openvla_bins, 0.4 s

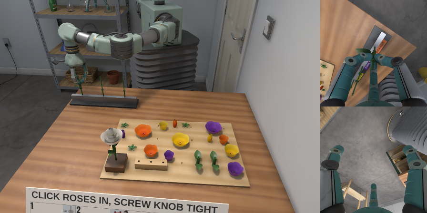R -443 -697 1537, 0 81 58, 34 55 -77, 142, tips 0 -82 147, 71 41 147, -71 41 147. L -414 -131 1113, -1 85 52, -82 -31 49, 6, tips 0 10 146, 10 -6 146, -9 -5 146. Base. Camera 672, 0 -81 -58

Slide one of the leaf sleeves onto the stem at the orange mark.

128 128 128 128 128 128 255 128 128 128 128 128 128 128 128 128 128 128 128 128 128 128 0 128 131 130 131 125 130 124 126 131 128 128 128
